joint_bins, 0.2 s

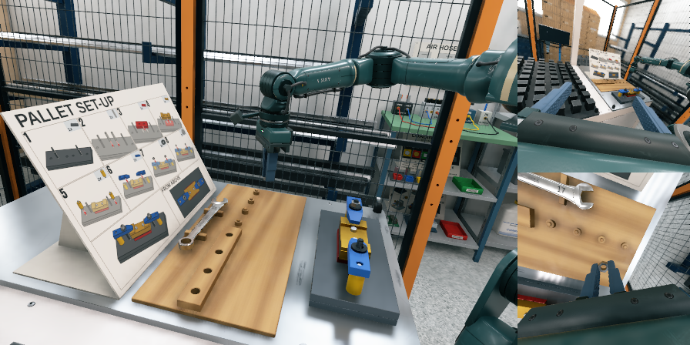R joints 34 89 -43 91 -92 81 13, 370 -548 86, 0 -1 -100, -19 -98 1, 16. L joints 18 35 22 103 -66 89 -47, 439 278 287, 31 -95 -7, -95 -31 3, 110. Torso joints 475. Base. Camera 751 78 376, -46 -81 -37, -88 46 8

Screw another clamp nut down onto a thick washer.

129 126 131 147 124 133 81 21 128 128 128 128 128 128 128 255 128 128 128 128
